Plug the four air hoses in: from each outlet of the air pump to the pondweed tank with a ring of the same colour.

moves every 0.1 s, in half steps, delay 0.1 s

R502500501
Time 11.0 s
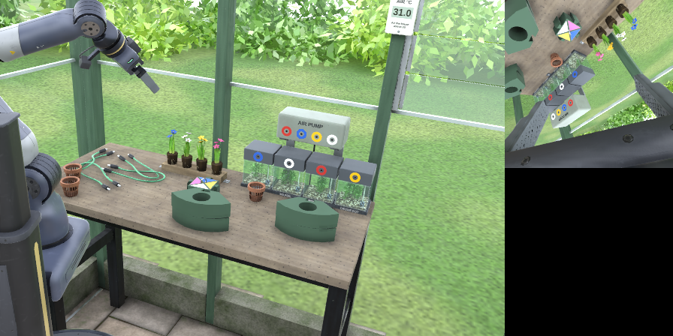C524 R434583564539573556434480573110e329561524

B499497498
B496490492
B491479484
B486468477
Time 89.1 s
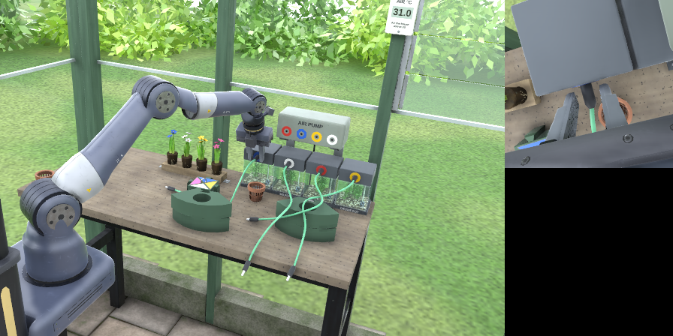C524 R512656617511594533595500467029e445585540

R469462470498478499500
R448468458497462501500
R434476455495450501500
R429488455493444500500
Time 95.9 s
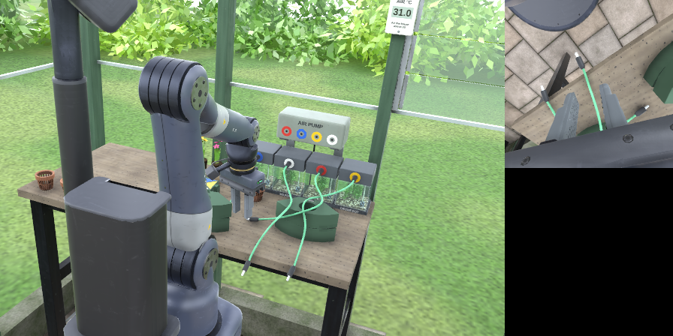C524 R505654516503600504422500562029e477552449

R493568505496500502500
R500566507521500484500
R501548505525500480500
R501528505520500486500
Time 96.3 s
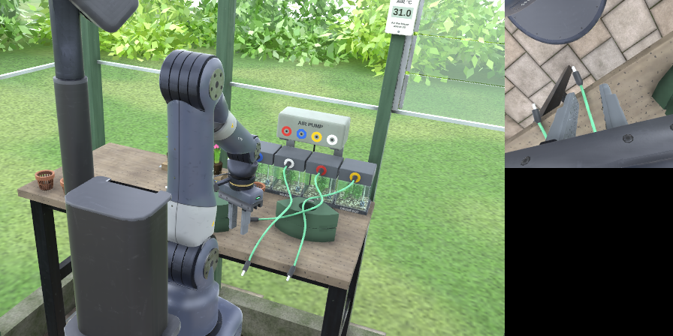C524 R504669516504600505422500562029e480552456

R502514504
hold
hold
hold
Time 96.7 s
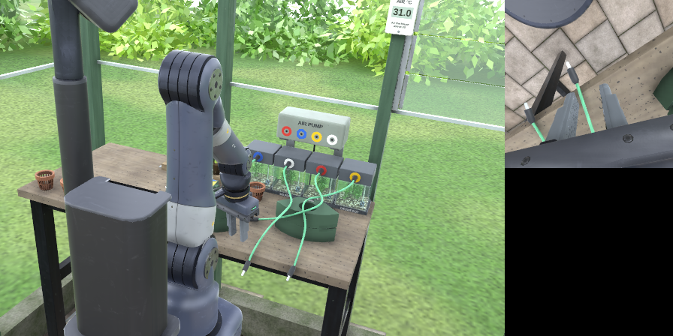C524 R504671517508599511422500562029e480552455

hold
R508514493
R518530489500498500500
R526544487500496500500
R529550486500494500500
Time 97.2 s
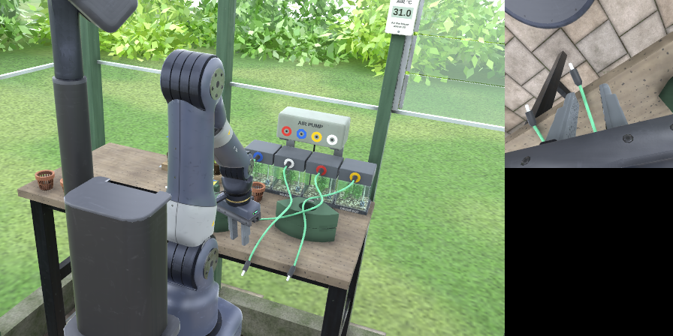C524 R506675516508599511421500561029e482552461

R523550488
R515546495499498497500
R507540500
R505538503
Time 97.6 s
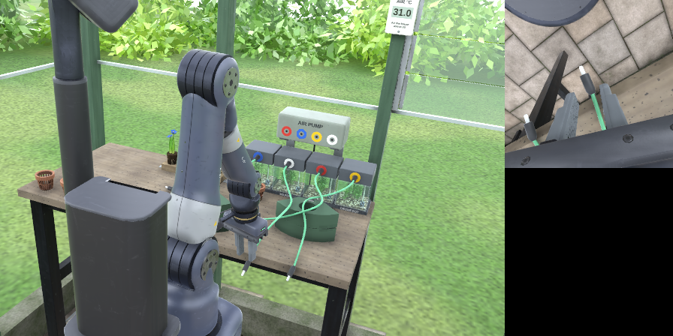C524 R510686514509599511419501559029e488554472

R504534505
R502528504
R502516501
hold
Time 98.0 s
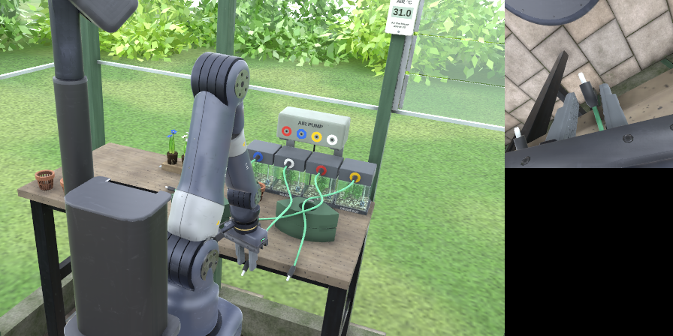C524 R511693515509599511419501559029e492557479

hold
hold
R500500500500500500471
hold
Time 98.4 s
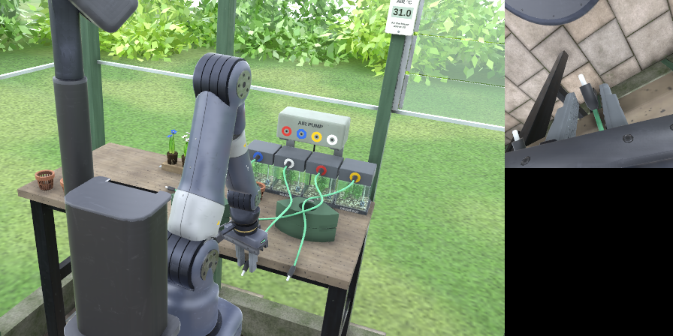C524 R511693515509599511420501559027e492557479

hold
hold
hold
hold
R500488500
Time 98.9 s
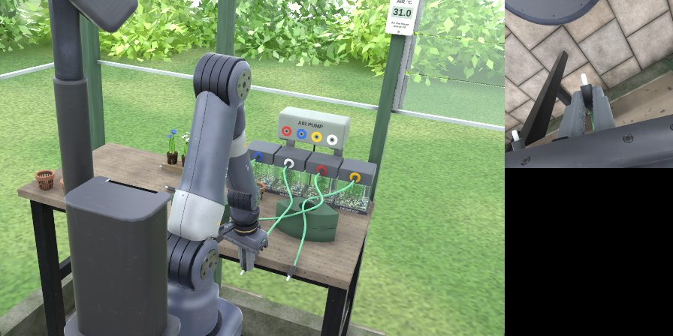C524 R511693515509599511419501559012e492557480

R498472499
R492452498494508506500
R477438496485518514500
R464430495478528522500
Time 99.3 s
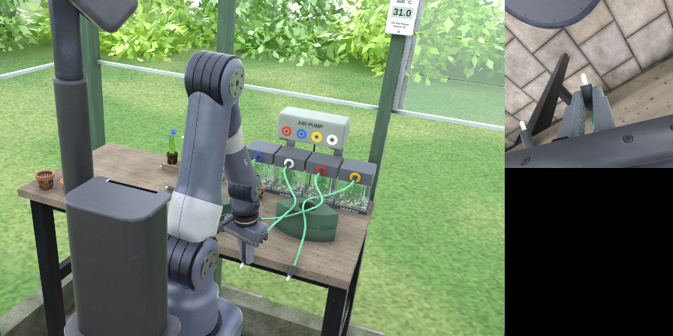C524 R509684515505600505423500564012e487554470

R456430493475534527500
R454432496474538529500
R454432499475538532500
R460432505479540532500
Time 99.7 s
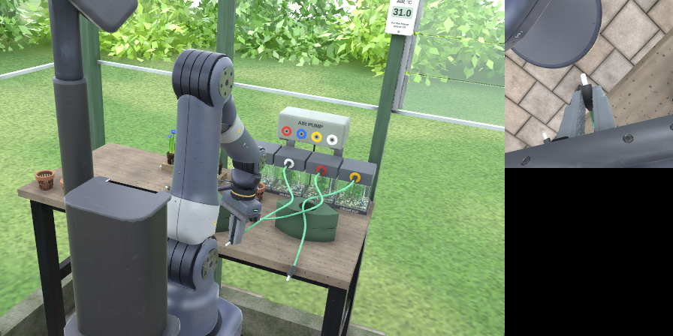C524 R499669514484598489443500582012e484553465

R472428512485544530500
R488424521490548526500
R504420530491550523500
R522422538494552518500
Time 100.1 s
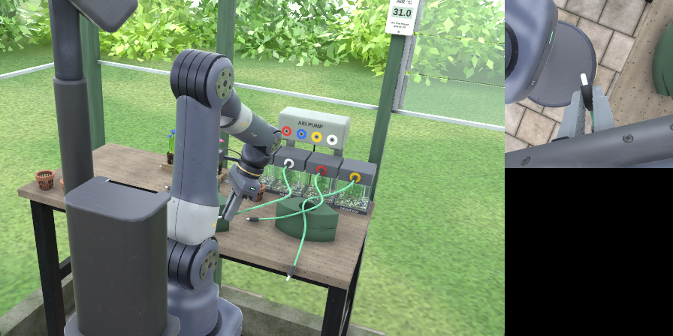C524 R496652518461592490475500597012e484552462

R538420547498554511500
R551422552500554504500
R557424554501552503500
R560428555502552501500
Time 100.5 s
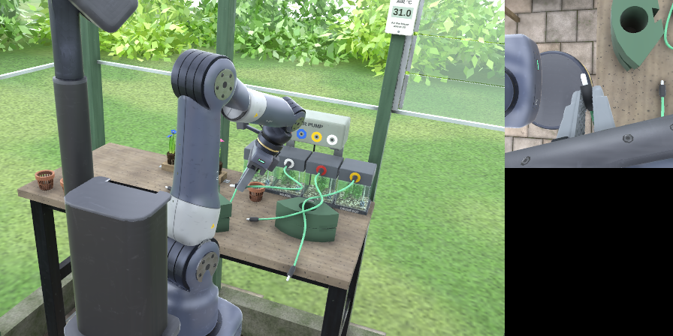C524 R506635530455589506515500599012e485553462

R560426555500552500500
R562426556500554500500
R564432557500554500500
R565436560500554500500
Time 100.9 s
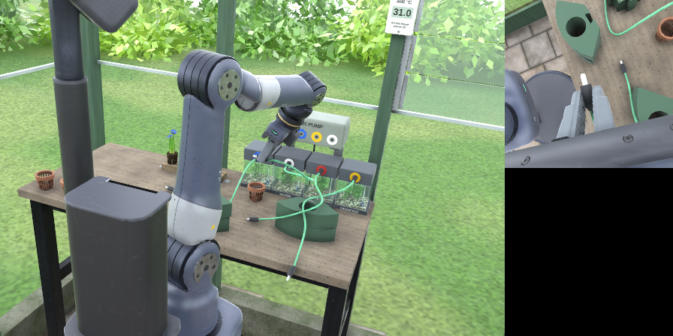C524 R519620542461589523552501585012e488553464

R564442562502554501500
R564446562502556501500
R564450562500556500500
R565454563501556498500
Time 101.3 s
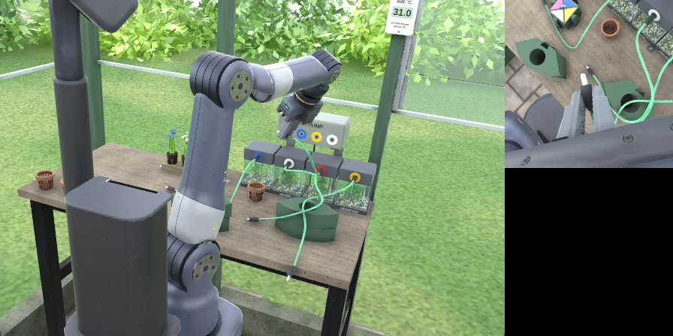C524 R533608556473589536582501557012e493555470

R564458565501556498500
R564462565502556501500
R564470562502554501500
R562486556500554500500
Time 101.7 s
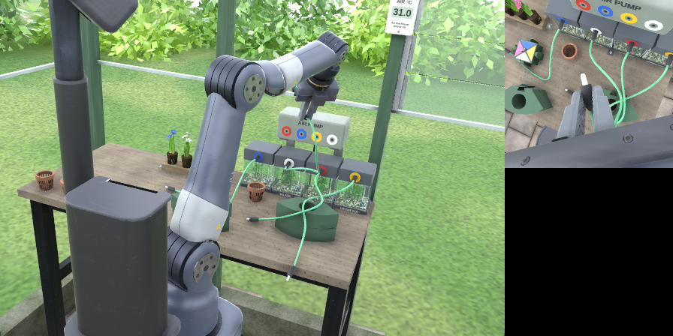C524 R547600570490589544598501520012e500558479

R563502555500556500500
R558528547500552500500
R548558532501542498500
R535580520501532498500
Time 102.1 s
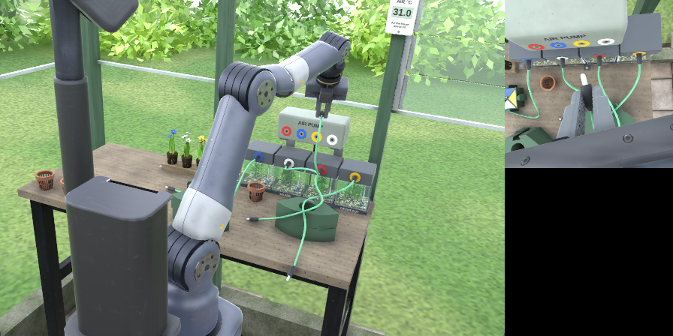C524 R559606580507590544598501483012e504562487

R525590509500524500500
R520584509500518500500
R517572514500512500500
R512552519500506500500
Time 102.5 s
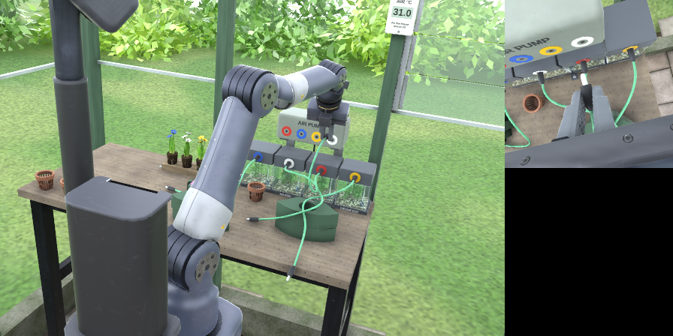C524 R564624583513590542595501469012e506564490

R509536521
R505520515
hold
R500498500501502498500
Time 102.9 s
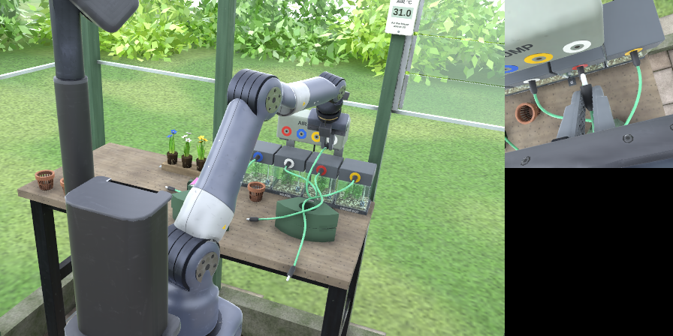C524 R565630587514590542595501468012e508567494

hold
R499498497500500500500
hold
R501498498
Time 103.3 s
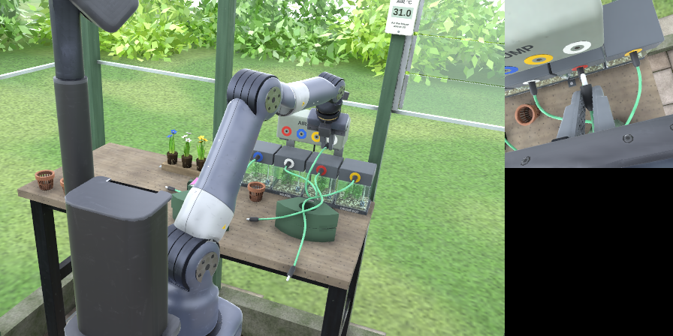C524 R565630587514589542594500467012e508567494

R504498509
R510496519497500501500
R510496522
R509498521
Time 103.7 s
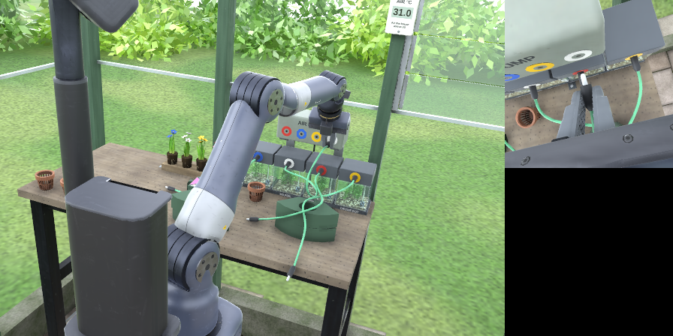C524 R567630590514590541594500467012e510569497

R508498518
R505498515
R504498514
R503496511
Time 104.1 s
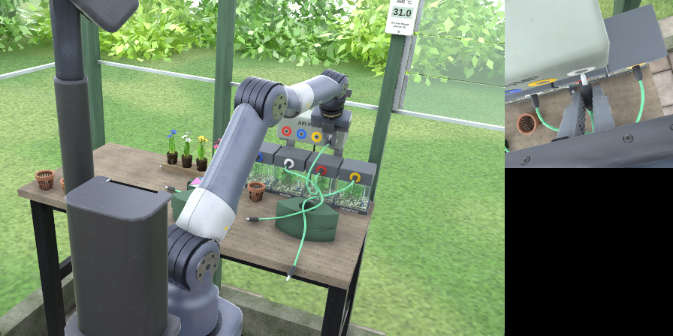C524 R569629594514590541594500467012e512572500

R501498505
hold
hold
R504498509503500499500
R506498517
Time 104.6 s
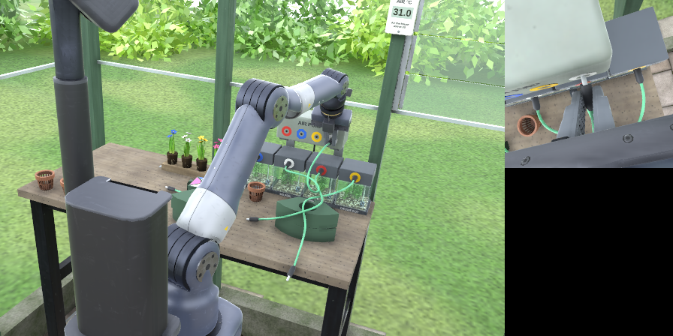C524 R569630595514590541594500467012e513574502

R508498523504500498500
R508498526506500497500
R511498529
R512498535508500498500
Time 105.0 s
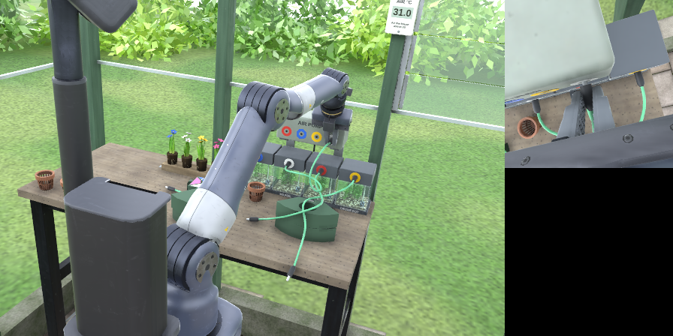C524 R569630597514591540594500467012e514576504

hold
hold
hold
R506498517
R504498509506500497500
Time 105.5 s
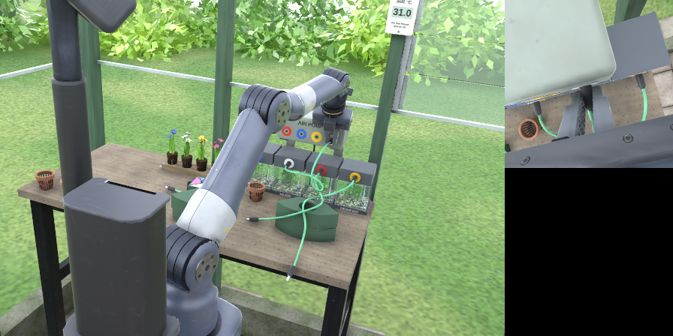C524 R570630598513591540594501467012e514577505

R502498501504500498500
R499498495
R499498495501500498500
R499496495500500500500
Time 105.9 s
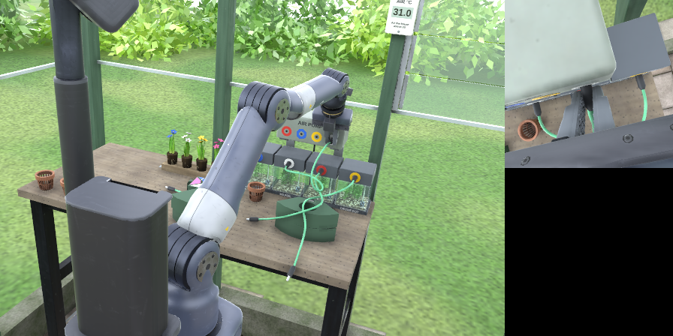C524 R570630598515590542594500467012e513575503

hold
hold
R499498495500500500517
hold
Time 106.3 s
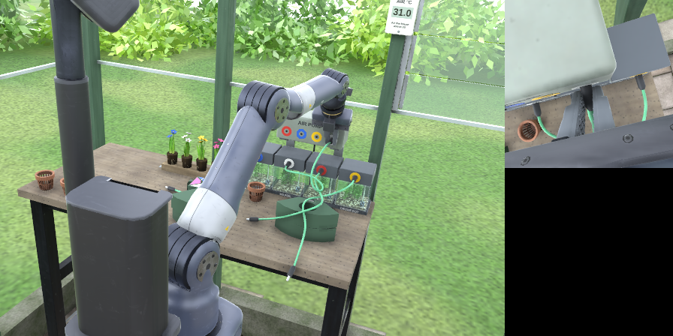C524 R570630598515590541594500467018e513575503

hold
hold
R499490495
R494474487499498502500
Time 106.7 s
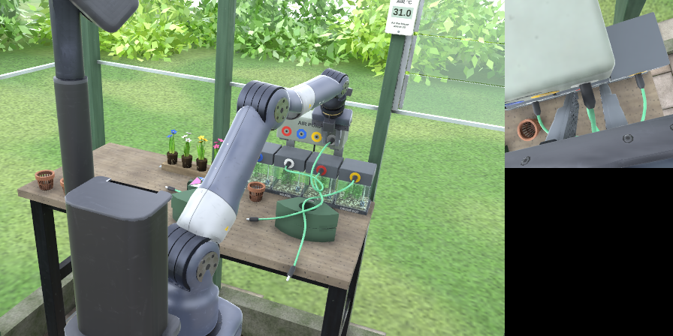C524 R570629597514590541594500467029e513574503

R480462479497490501500
R459456472495476501500
R438466467490464501500
R425490466487454502500
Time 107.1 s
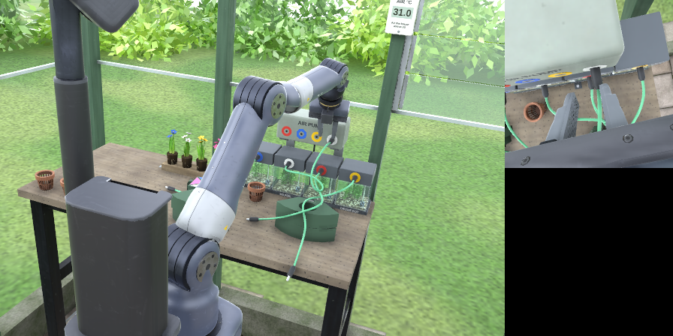C524 R562621592507592539598500482029e510570498

R420518463486448501500
R418538458488448500500
R419552456489448498500
R425560454489450498500
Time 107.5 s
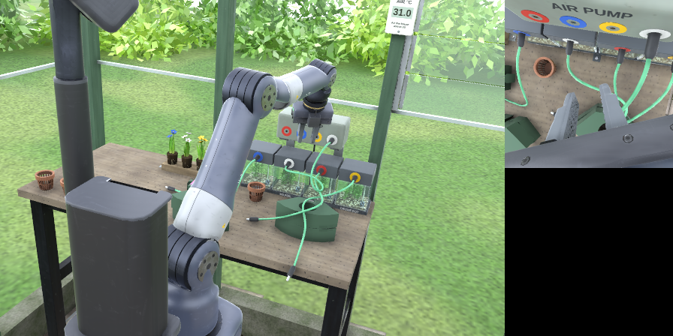C524 R544629583494595531598500521029e504565493

R429566455488450497500
R434568458487450495500
R440570461488450493500
R443572463486450492500
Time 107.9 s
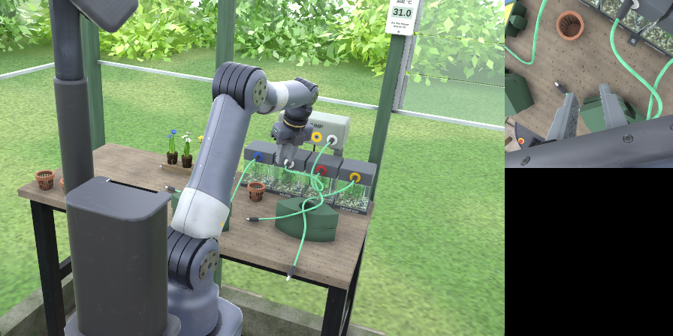C524 R530644574488597519583500556029e499563491

R448572463485450489500
R451572465486450485500
R456568468488452484500
R462562474488456484500
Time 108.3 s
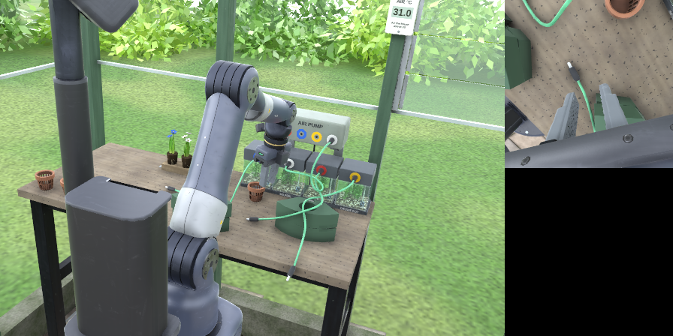C524 R519659567493600505557500582029e495563493

R471552479492464486500
R478536485494474490500
R489520491496484495500
R496506495
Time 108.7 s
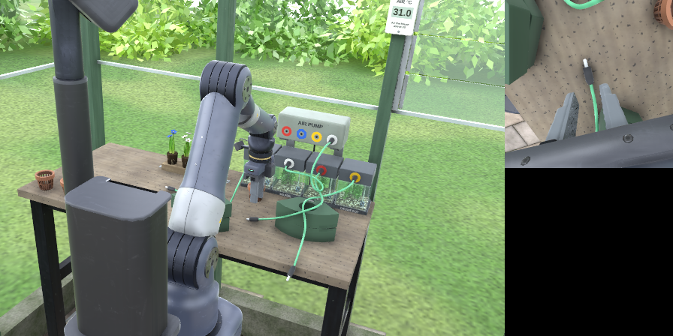C524 R514668564501600499538501592029e492564496

hold
hold
hold
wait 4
R501514498503504502500
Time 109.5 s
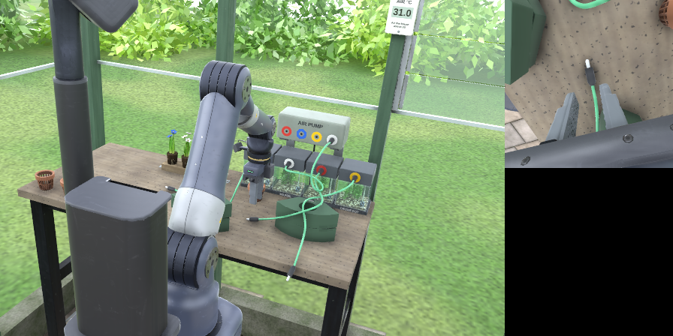C524 R514668563500600499538501592029e492564496

R503532499504506505500
R504548500505506507500
R504554500505508507500
R503552499
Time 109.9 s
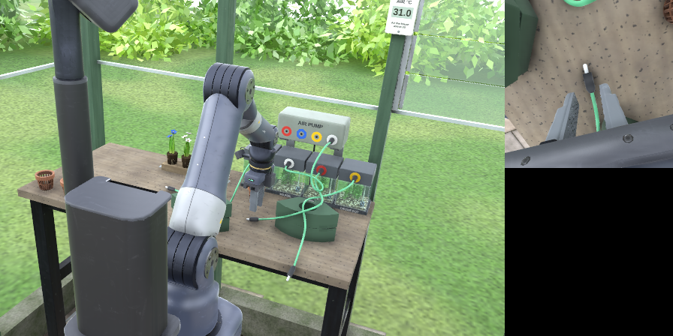C524 R515677564496600502543500590029e495566499

R500544500501502503500
R499536502502502501500
R498528499
R499514497
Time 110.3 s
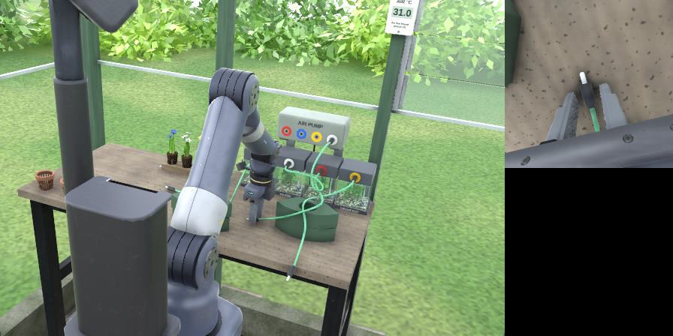C524 R515686564495600503545499590029e497569503

hold
hold
hold
R500498500500500500471
hold
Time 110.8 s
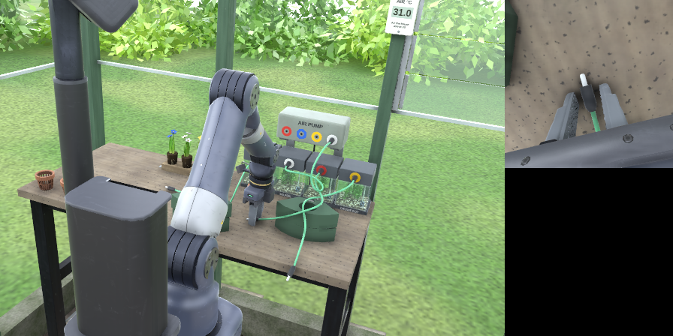C524 R515686564495600503544499590024e497569504

hold
hold
hold
hold
R501488498
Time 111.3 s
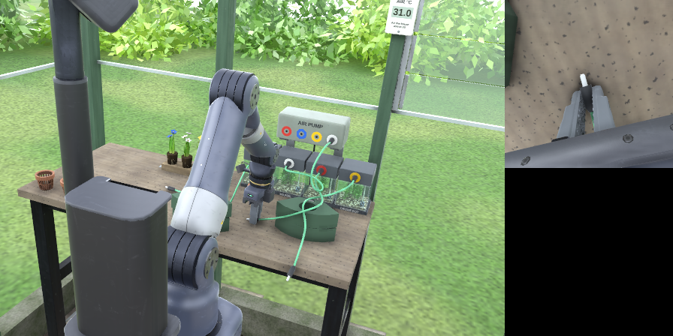C524 R515686564495600503544499590012e497569504

R499472497
R493446500502506504500
R479422504506516510500
R468408507511524518500
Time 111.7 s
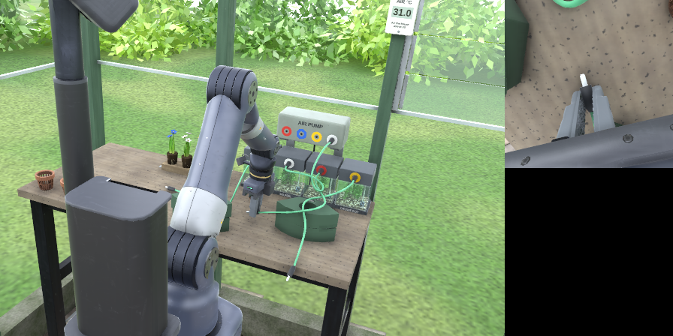C524 R513676565492600505549499587012e495565498

R459400511515532522500
R457402515515538522500
R461406519516544521500
R472422521514548515500
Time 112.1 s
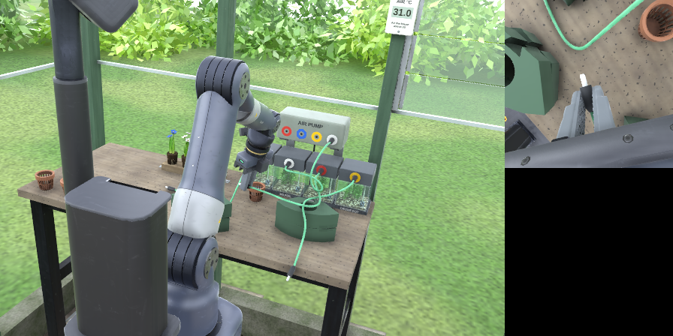C524 R504655568481596521572499569012e490559485

R485438522511550509500
R495452525508550507500
R502464524507550504500
R509474524503552502500
